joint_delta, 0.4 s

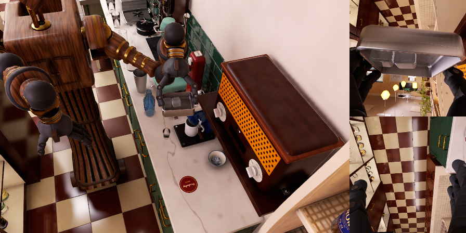R joints 109 -23 8 8 -115 -65, 666 37 562, 0 0 -100, 0 100 0, 126, tips 0 -75 145, 23 74 147, 0 74 147, -23 74 147. L joints 64 43 99 56 -108 -92, 634 427 620, 76 -18 -63, 27 96 5, 105, tips 0 63 145, 23 -60 146, 0 -60 146, -23 -52 147. Torso joints 929. Camera 1214 190 1297, -59 23 -77, 32 95 4

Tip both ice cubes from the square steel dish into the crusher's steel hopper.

R506500490502505500500 L529654475774520564485t500485502i500507501m500509501r500503500
